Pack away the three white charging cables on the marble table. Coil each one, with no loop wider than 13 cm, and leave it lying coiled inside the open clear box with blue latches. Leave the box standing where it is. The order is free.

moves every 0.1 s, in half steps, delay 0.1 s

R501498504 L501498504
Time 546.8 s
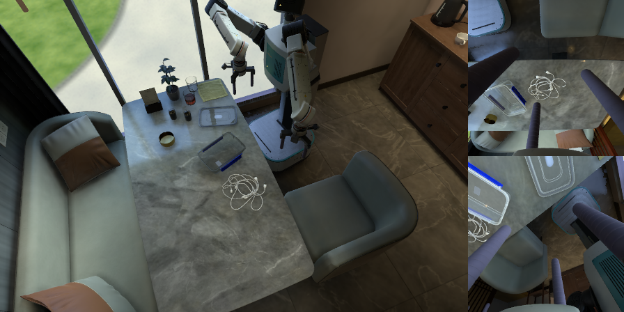C556 R498786551500600500449500586116e467720644 L564790445500600500551500414116e563697539

hold
L500500502
L498506502502502498500
L497514505503502497500e498504484
L495520505505502495500e501506479
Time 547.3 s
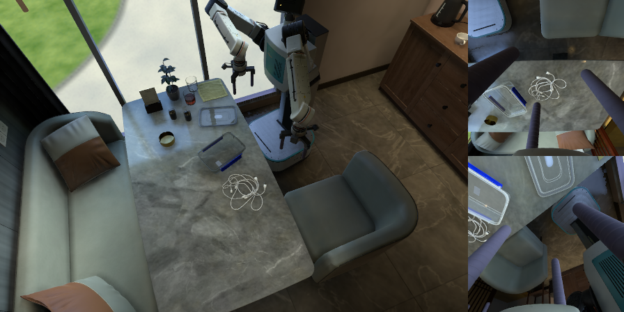C556 R498786551500600500449500586116e467720644 L564792445501600501550500414116e563697538

L493524506507504494500e501508475
L491528506509506494500e498510472
L489534507508506492500e499510469
L490538509508506490500e499512467
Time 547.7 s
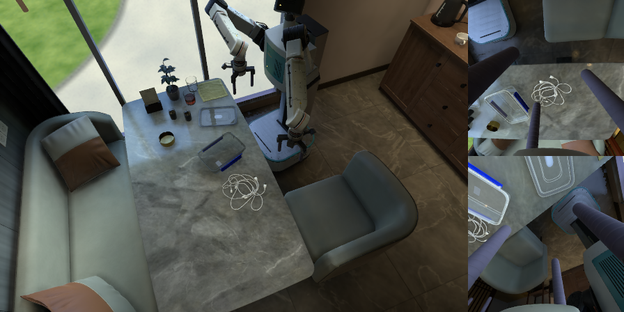C556 R498786551500600500449500586116e467720644 L562798445506600507547503412116e563698534

L488542509510508491500e500514463
L486546509510508491500e500518457
L484550510510510490500e502520454
L482552510510510490500e502522452
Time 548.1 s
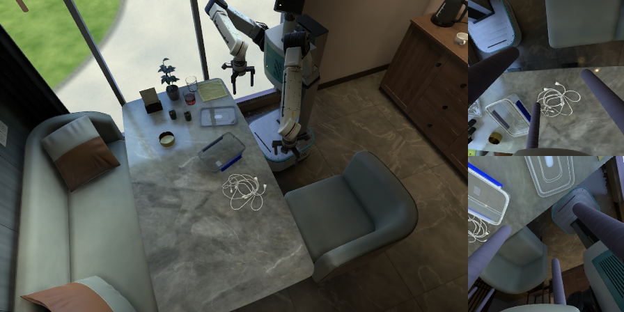C556 R498786551500600500449500586116e467720644 L559808447514598514543507410116e564701526

L480552511510510490500e503524450
L477554509510512491500e505528448
L476554510508512492500e506530447
L474554510506512492500e509532449
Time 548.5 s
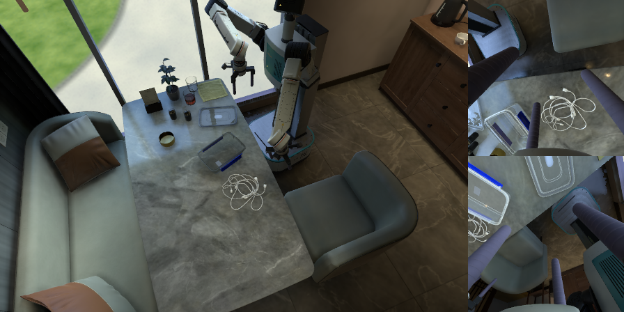C556 R498786551500600500449500586116e467720644 L554821448523595521535511407116e565706516

L471554509505514495500e508534447
L469554507505514497500e510538446
L466552506503512497500e512540446
L464550504502510500500e515542447
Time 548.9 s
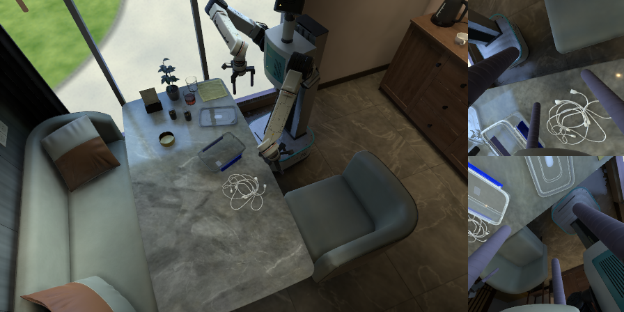C556 R498786551500600500449500586116e467720644 L547834450530593522526514405116e567713505

L462546503500510502500e517544449
L461542499498510502500e520546450
L458540495495508505500e522548452
L457536493494506508500e524548453
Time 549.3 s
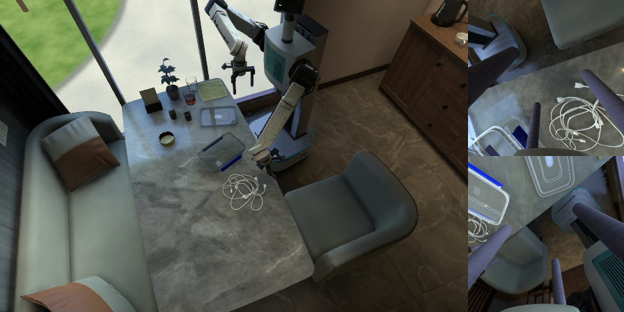C556 R498786551500600500449500586116e467720644 L538844449531593520519515403116e571722494

L459532489494504510500e525550455
L458526485492502510500e526550459
L459522481491500512500e528550461
L459516474491498512500e531552464
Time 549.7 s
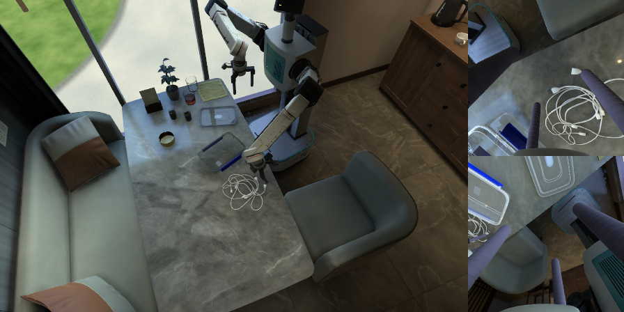C556 R498786551500600500449500586116e467720644 L528852446526596515515511402116e577732484

L464512469489494513500e530550469
L467506464487492515500e533548472
L471502462487492515500e533548474
L478498458487490515500e534548476
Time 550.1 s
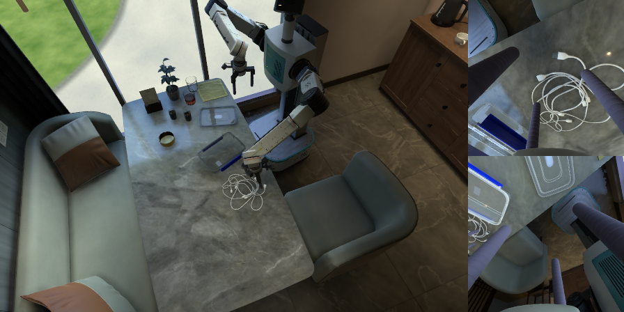C556 R498786551500600500449500586116e467720644 L520854438515599508519505402116e585742478

L484494455487486515500e532544480
L488490449487484515500e533540484
L494488448487484513500e532538487
L500486447487484513500e532538489
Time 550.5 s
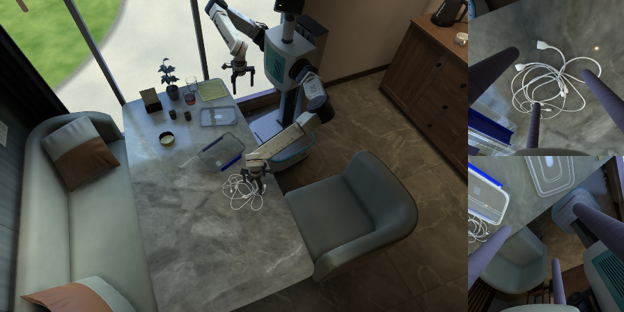C556 R498786551500600500449500586116e467720644 L517853427504600500530498404116e593751473

L506484445486484511500e531536491
L513484448488484511500e527532492
L515482447488482511500e525528494
L518482451488482509500e524526497
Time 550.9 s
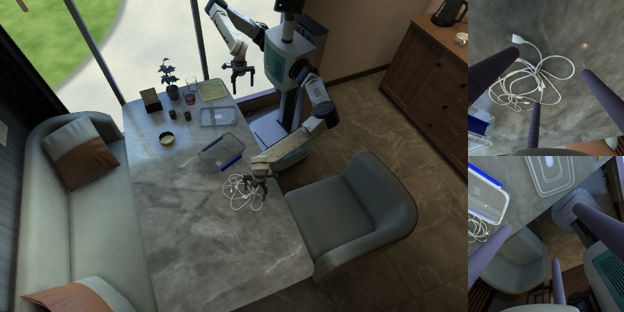C556 R498786551500600500449500586116e467720644 L519851414497599491542493409116e601759471

L520482454490484509500e522524497
L521484458490486509500e520522498
L522484462491486506500e514516499
L523486468493488506500e512512499
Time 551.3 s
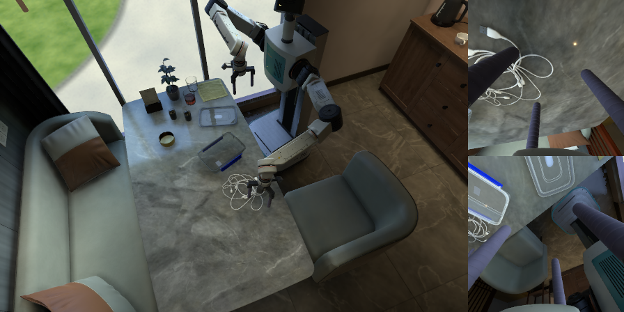C556 R498786551500600500449500586116e467720644 L523848404492598482553489416116e607764471

L520486473493490506500e512512499
L517488478493492504500e508512498
L514490482495494503500e502506498
L512492489497494503500e502502500
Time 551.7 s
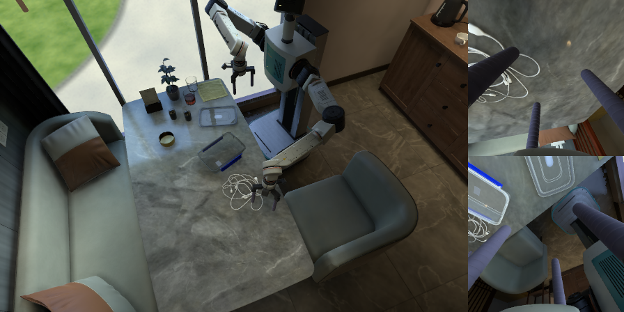C556 R498786551500600500449500586116e467720644 L527845397490597477559487421116e611767471

L505494495e496502499
L502496500e493506497
Le491500498
hold
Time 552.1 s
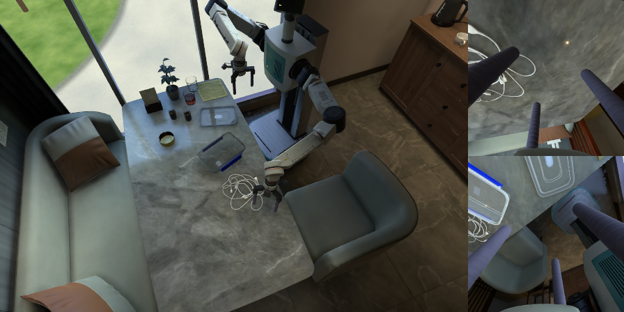C556 R498786551500600500449500586116e467720644 L528845396490597476561487422116e612768471

hold
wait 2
L501494504
L501494506
L501494506
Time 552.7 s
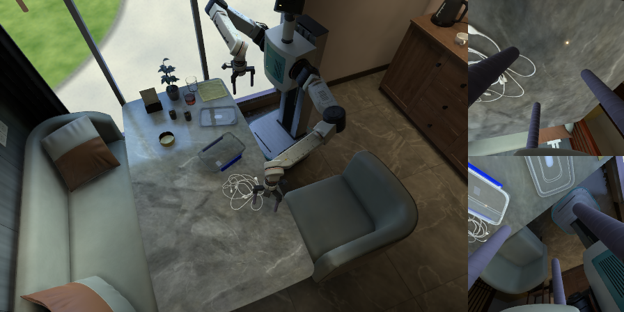C556 R498786551500600500449500586116e467720644 L528845396490597476561487422116e612767471

hold
hold
L493508506500500500486
L481522508500500500460
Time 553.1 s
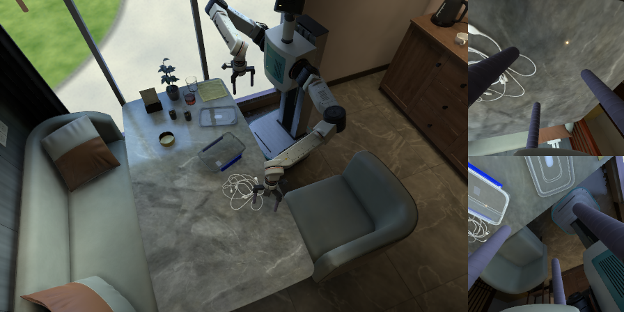C556 R498786551500600500449500586116e467720644 L528844396490597476561487422116e612767471

L468538511500500500460
L458550514500500500460
L456554514500500500460
L460550513498500500460e451516493
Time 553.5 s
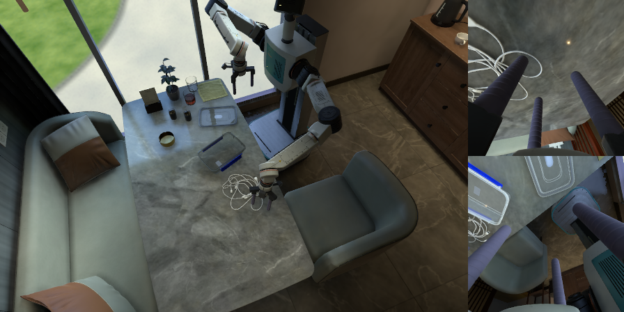C556 R498786551500600500449500586116e467720644 L522853398490597477561487422075e605767470

L472538511498500500471
L485526507
L493518504
L498516502
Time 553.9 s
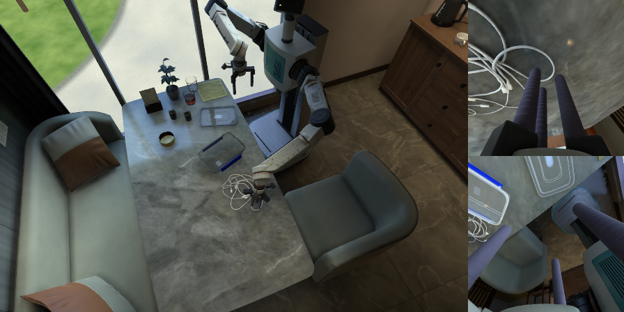C556 R498786551500600500449500586116e467720644 L515863400490597476561487422030e598769469

L501516504
L501514504
L501508504
hold
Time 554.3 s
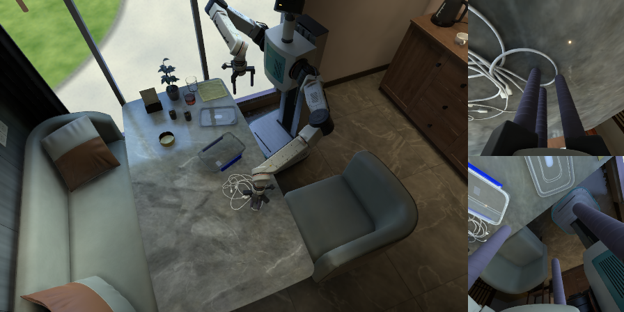C556 R498785551500600500449500586116e467720644 L515866400490597476561487422030e597770469

hold
L513508493
L525506482
L540506468
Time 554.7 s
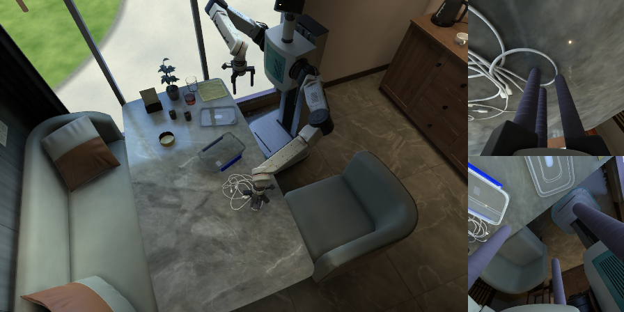C556 R498786551500600500449500586116e467720644 L515866400490597476561488422030e597770469

L547504463
L550502460
L555500461
L556500465
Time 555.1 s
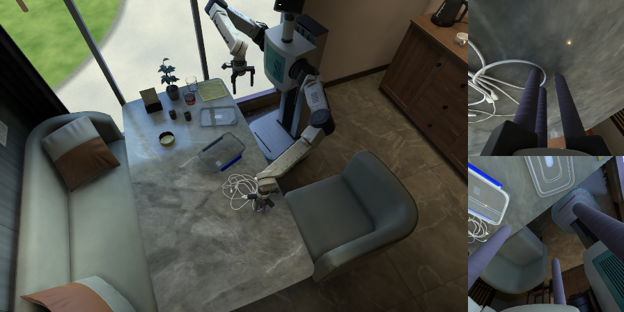C556 R498786551500600500449500586116e467720644 L522866393490597476561487422030e599771469

L552500474
L552500478e525516501
L555498481
L558500483
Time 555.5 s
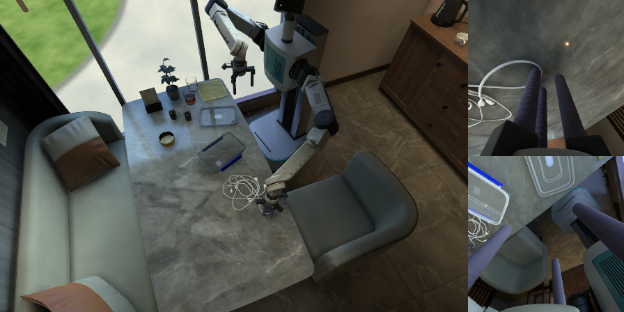C556 R498786551500600500449500586116e467720644 L532866387490597476561487422030e604773469

L556500483
L556500483
L552496484
L541486489
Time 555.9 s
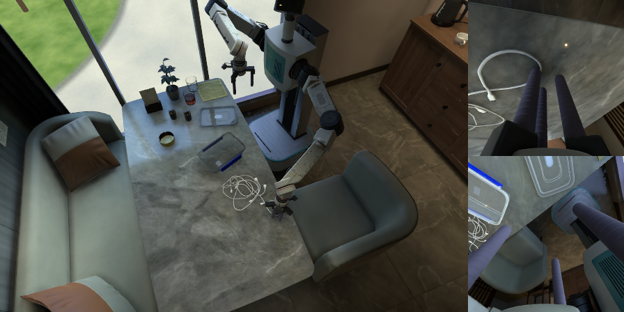C556 R498786551500600500449500586116e467720644 L544866383489597476561488422030e611775470

L525472494
L510462500
L501462506
L494474518
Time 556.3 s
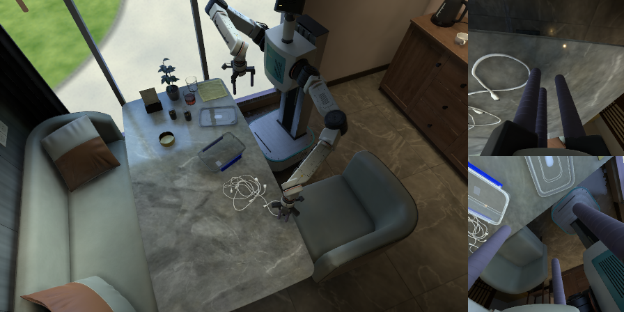C556 R498786550500600500449500586116e467720644 L550861380490597476561487422030e616775471

L489486531500500500503
L481490552
L473490572500500500504
L468486585
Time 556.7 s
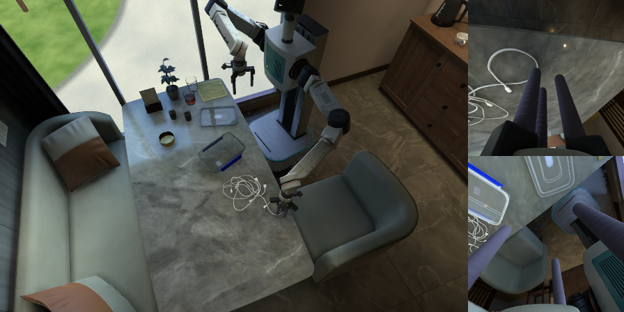C556 R498786551500600500449500586116e467720644 L547858387490597476561487422030e620774472

L466486592
L464488594504498499500
L464490592506498499504
L460492593510496498500
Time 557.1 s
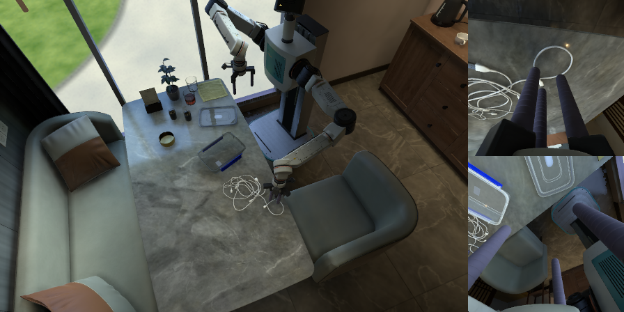C556 R498786551500600500449500586116e467720644 L539855406490597476562487422034e627776474

L460494595515492495503e475490491
L458496596519488494500
L458500596521488493500
L461498589521488493500
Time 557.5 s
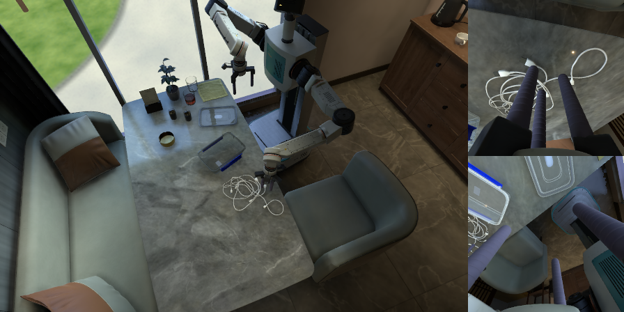C556 R498786551500600500449500586116e467720644 L530855427494599485566492425041e624774473

L467498579519490494503
L475496561515492495500
L483496541510494498500
L491498523506496499500
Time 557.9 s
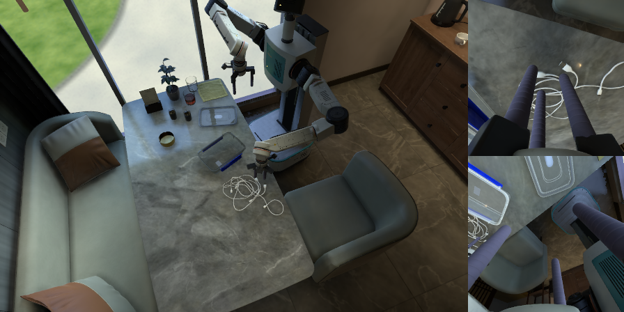C556 R498786551500600500449500586116e467720644 L523855443500600498571498430044e615769471

L498498509
hold
hold
L499502506500496500500
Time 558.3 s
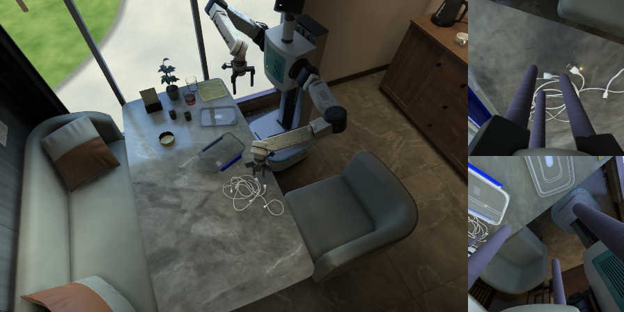C556 R498786551500600500449500586116e467720644 L522855446501600500573500431044e614768471

L499510513500490500496
L496518519498484500500
L495522524498478500493
L493524524500476502500
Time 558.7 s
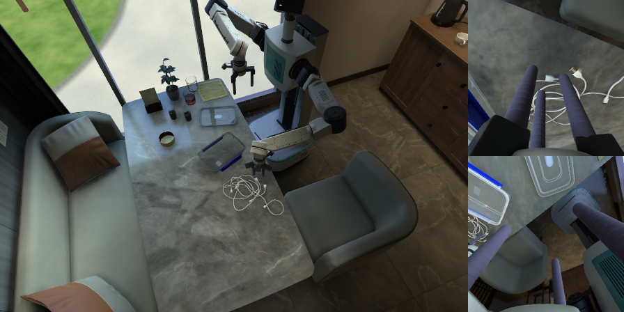C556 R498786551500600500449500586116e467720644 L521857448501600500577499437044e613768471

L495524522500478502500
L498520517500486500500
L499516513500492500500
L499518506500496500500
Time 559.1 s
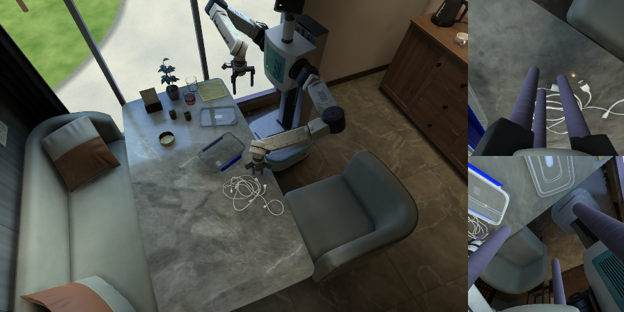C556 R498786551500600500449500586116e467720644 L520863452500600500586500450037e611768471

L498518502
L493512497
L486506491e479504497
L489500486
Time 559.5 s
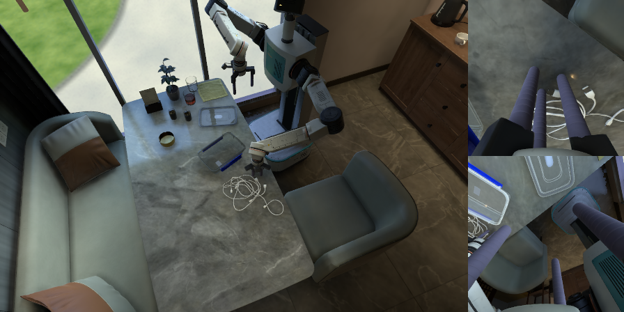C556 R498786551500600500449500586116e467720644 L519867452501600500587500451037e609769470

L496500482
L507500476
L515500474
L517502476
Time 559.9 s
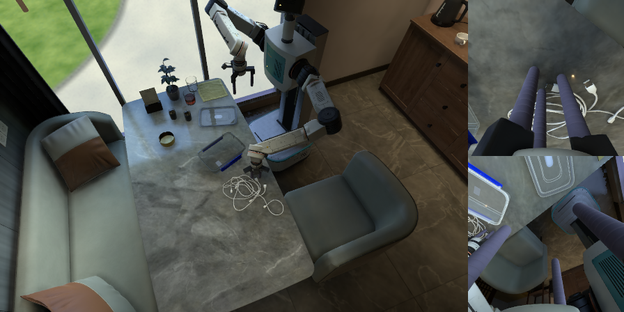C556 R498786551500600500449500586116e467720644 L517867448500600501587500451037e607769470

L517502478
L513502485
hold
hold
